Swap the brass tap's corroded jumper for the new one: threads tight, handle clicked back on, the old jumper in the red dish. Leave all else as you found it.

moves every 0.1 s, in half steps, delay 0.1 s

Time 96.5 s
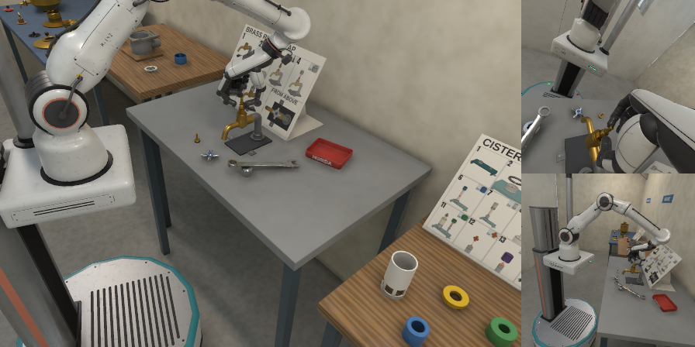C538 R484646520496600500400496502009t525545654i525588656m509562605r486557593l470555584e438543477

Rt501506498i501495498m500500496r500500496l501501496
Rm500500495
Rt500498501i500499501m500500502r500500502l500500501
Ri500498502
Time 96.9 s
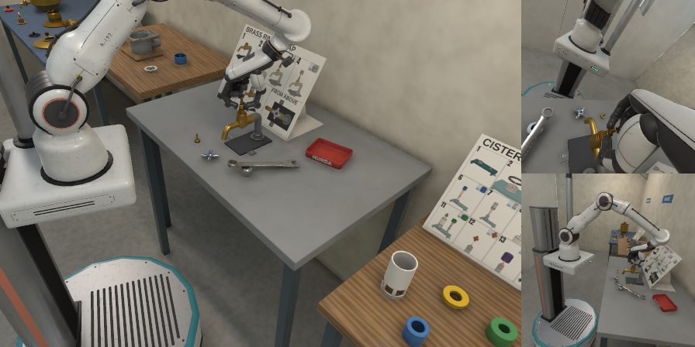C538 R484646519496600500400496502004t524547654i526584654m509561601r486557590l470556581e438543476

Ri500497502l500499503
Ri500496500
Ri500495500
Ri500495500
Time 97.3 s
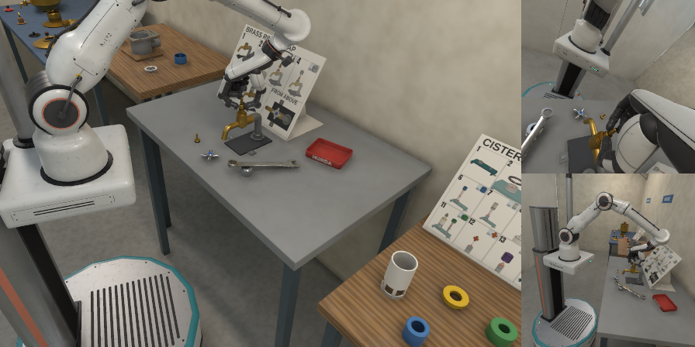C538 R484646519496600500400496502005t524545654i526581657m509561605r486557594l470555585e438543476

Ri500495500
Rt500504499i500498498r500500499
Rt501508497i501495496m500501497r500501496l501501497
Rt501512496i502491494m500499495r500500496l501501496
Rt501512496i502490494m500500495r500500496
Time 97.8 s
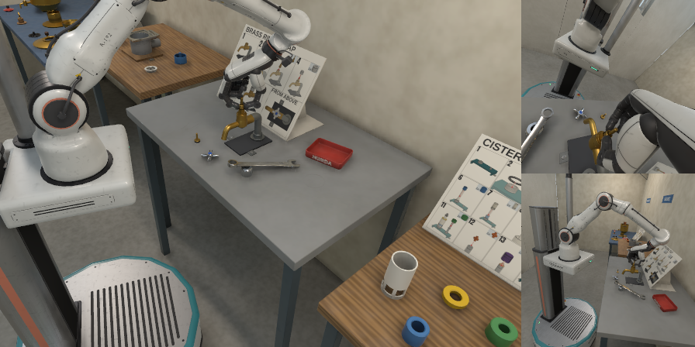C538 R484646519496600500400496502003t524547654i526579656m509562603r486557591l470556583e438543476

Ri502489494m500500495r500500496l501501496
Rm500500495r500500496
Rm500500496r500501496l501501497
Rm500500496r500501496l500501497
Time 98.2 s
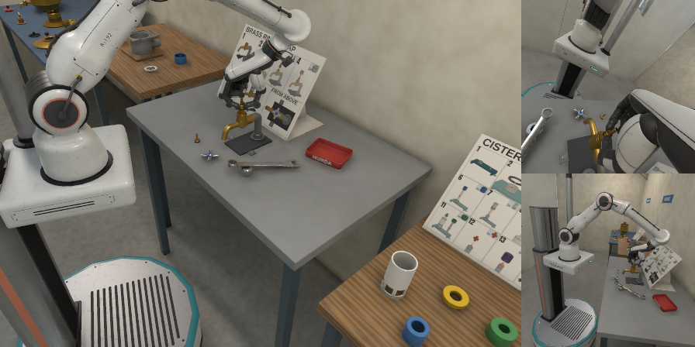C538 R484646519495600500400495502002t524547654i526579657m509561596r486557587l470557578e438543476

R498498498500496500500m500500496r500501496l500501497
R498498498500478500500t501510497i502490495m500500496r499501496l500501497
R498498496500456500500m500501497r499501497l500501497
R496500496500430498500t501509497i502491495m500502498r499502498
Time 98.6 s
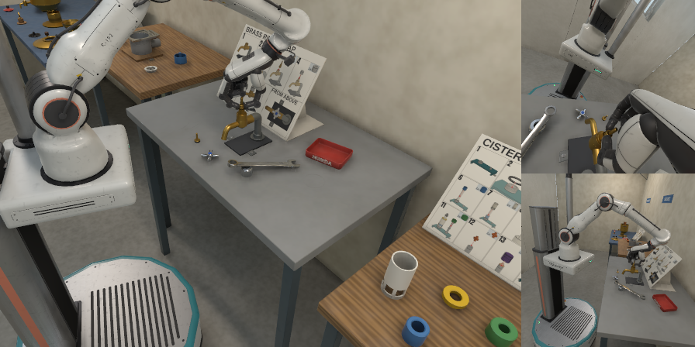C538 R484646519495600500401495491002t524547654i526579657m509562591r486558582l470559574e439544477

R496500494500410498500m500502498r500502498l500501499
R498500494498402500500
R500500494498402500500r500502499
R500500494498398498500
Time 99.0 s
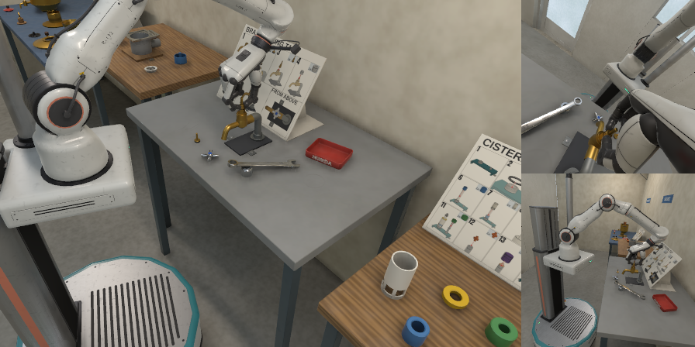C538 R484646518496600498427496432003t524547654i526579657m509564589r486560580l469560573e434544484

R502498494498398498500
R502498494498400498500
R504498494498400498500
R504498494498400498500
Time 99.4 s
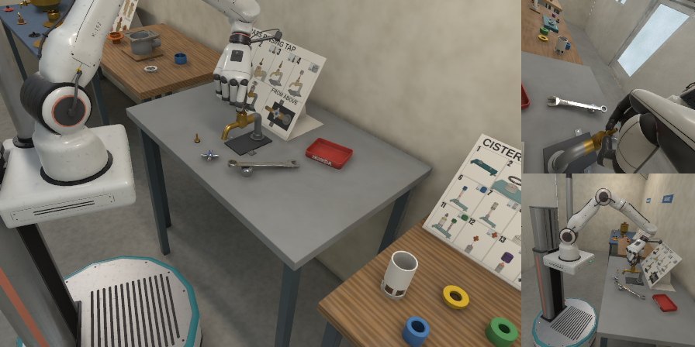C538 R484646517499600496495496400003t524547654i526579657m509564589r486561580l469560573e422537486

R504498496500400500500
R504498496500402500500
R504496496500402498500
R504498498502400498500t502509497i501493497
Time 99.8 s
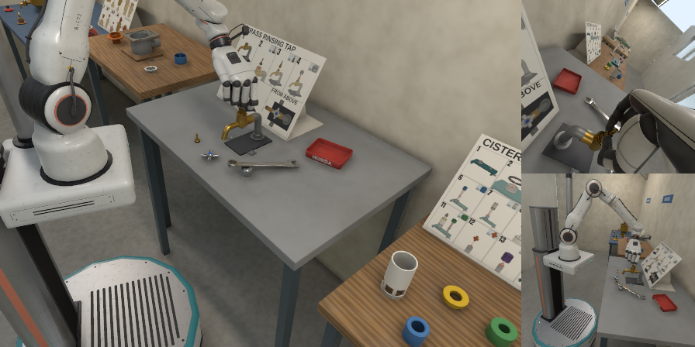C538 R485646517502600496564496424003t524547654i526578656m509564589r486561580l469560573e408526476

R504498498502402500500
R504498498502406500500
R504498498502410498500t501508497i501494497
R502498498504426498500t500503499i501498499
